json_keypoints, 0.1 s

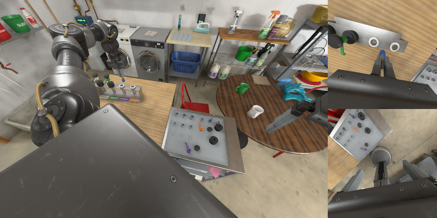R 367 -123 1359, 0 0 -100, 0 -100 0, 110. L 409 736 1100, 0 -1 -100, 57 -82 1, 9. Base. Head 42 53. Camera 105 50 1593, 45 40 -80, 66 -75 0
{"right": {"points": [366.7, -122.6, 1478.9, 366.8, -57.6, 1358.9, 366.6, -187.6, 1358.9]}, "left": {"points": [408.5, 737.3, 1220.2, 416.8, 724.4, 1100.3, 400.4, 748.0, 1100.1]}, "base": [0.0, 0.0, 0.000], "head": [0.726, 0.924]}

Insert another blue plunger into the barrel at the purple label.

{"right": {"points": [367.2, -123.0, 1478.7, 367.2, -58.0, 1358.7, 367.0, -188.0, 1358.7]}, "left": {"points": [397.8, 769.1, 1208.9, 405.2, 758.9, 1088.8, 390.7, 780.3, 1088.9]}}
